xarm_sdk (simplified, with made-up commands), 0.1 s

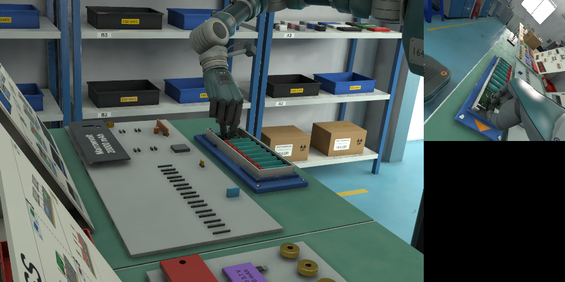R 459 -205 36, 1 0 -100, 3 100 0, 7, tips 15 31 124, 16 62 126, 7 45 62, -10 43 56, -22 42 51. Base. Camera 987 770 419, -42 -84 -35, -90 43 7
arm.set_servo_cartesian([458.8, -205.1, 35.7, 179.9, 0.4, 178.4])
arm.set_gripper_position(62)
arm.move_thumb(15.2, 31.3, 123.5)
arm.move_index(16.1, 61.8, 125.6)
arm.move_middle(6.9, 44.9, 62.2)
arm.move_ring(-10.1, 43.5, 56.2)
arm.move_little(-22.0, 42.2, 50.8)
base.move(0.0, 0.0, 0.0)

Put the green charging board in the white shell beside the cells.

arm.set_servo_cartesian([459.0, -205.6, 45.1, 179.8, 0.3, 177.9])
arm.set_gripper_position(74)
arm.move_thumb(15.3, 30.9, 123.3)
arm.move_index(15.2, 64.5, 126.2)
arm.move_middle(6.9, 45.0, 62.2)
arm.move_ring(-10.2, 43.7, 56.1)
arm.move_little(-21.6, 42.2, 50.7)
base.move(-0.1, -0.1, 0.0)
